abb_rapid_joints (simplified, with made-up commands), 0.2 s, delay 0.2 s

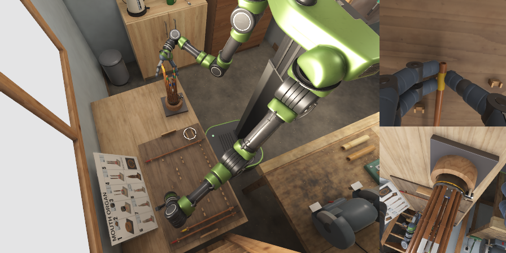R joints 49 7 101 73 -95 144, 464 -377 937, 18 66 -73, -90 -19 -39, 126, tips 0 -75 146, 12 74 147, -12 74 147. L joints 25 34 55 39 -101 76, 621 389 813, 0 -2 -100, 11 -99 2, 4, tips 0 10 145, 12 -11 146, -12 -12 146. Torso joints 626. Base. Camera 559 502 1911, -12 -43 -90, -96 28 0
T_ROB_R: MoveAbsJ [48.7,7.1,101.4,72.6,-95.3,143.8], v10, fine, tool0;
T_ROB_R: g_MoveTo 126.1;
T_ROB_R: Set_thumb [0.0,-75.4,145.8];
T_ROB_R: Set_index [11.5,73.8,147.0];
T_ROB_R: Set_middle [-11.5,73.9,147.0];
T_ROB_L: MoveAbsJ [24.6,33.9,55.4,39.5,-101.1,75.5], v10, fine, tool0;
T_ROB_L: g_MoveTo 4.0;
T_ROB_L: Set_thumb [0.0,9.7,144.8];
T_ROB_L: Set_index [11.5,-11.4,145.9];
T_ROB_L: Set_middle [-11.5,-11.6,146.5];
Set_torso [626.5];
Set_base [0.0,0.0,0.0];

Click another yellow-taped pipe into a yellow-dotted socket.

T_ROB_R: Set_thumb [0.0,-74.5,145.7];
T_ROB_R: Set_index [11.5,73.7,147.1];
T_ROB_R: Set_middle [-11.5,73.8,147.0];
T_ROB_L: MoveAbsJ [22.9,30.6,65.5,37.3,-103.7,78.1], v300, fine, tool0;
T_ROB_L: g_MoveTo 0.0;
T_ROB_L: Set_thumb [0.0,0.8,140.5];
T_ROB_L: Set_index [11.5,-3.8,142.6];
T_ROB_L: Set_middle [-11.5,-2.7,142.9];
Set_base [-0.1,0.0,0.0];
